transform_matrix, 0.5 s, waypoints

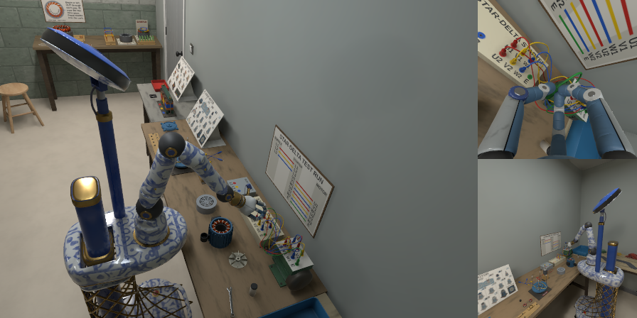R 552 -110 248, 78 -8 -63, 17 -93 32, 4, tips 0 -12 145, 5 7 143, -5 7 143. Base. Camera -59 -966 1302, 37 71 -59, 92 -39 11
matrix: 0.608 0.169 0.775 0.552 0.358 -0.931 -0.077 -0.110 0.709 0.325 -0.627 0.248; gripper: 0.004; thumb: 0.000 -0.012 0.145; index: 0.005 0.007 0.143; middle: -0.005 0.007 0.143
base: 0.000 0.000 0.000

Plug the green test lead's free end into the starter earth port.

matrix: 0.129 0.240 0.962 0.599 0.259 -0.945 0.201 -0.103 0.957 0.223 -0.184 0.161; gripper: 0.014; thumb: 0.000 0.008 0.133; index: -0.016 -0.009 0.124; middle: 0.016 -0.009 0.124
